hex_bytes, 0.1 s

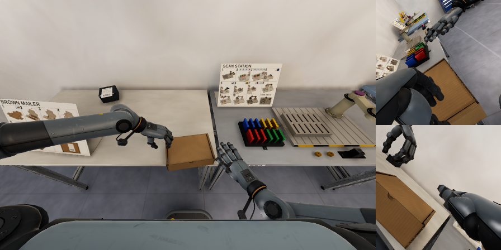R 171 550 199, -17 87 46, -31 -49 81, 28, tips 58 103 74, 33 143 97, 6 153 102, -22 144 97. L -121 511 289, 4 100 -7, -99 3 -15, 36, tips 16 -20 124, 26 -73 125, 6 -73 124, -15 -73 121. Base. Head 0 51. Camera 671, 0 78 63, 100 0 0

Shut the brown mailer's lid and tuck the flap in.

86E7AA83081B7FB820B5E8008008008008008008008008008008008008008008008008008009E2800800800800800800800800800800800800800800800800800
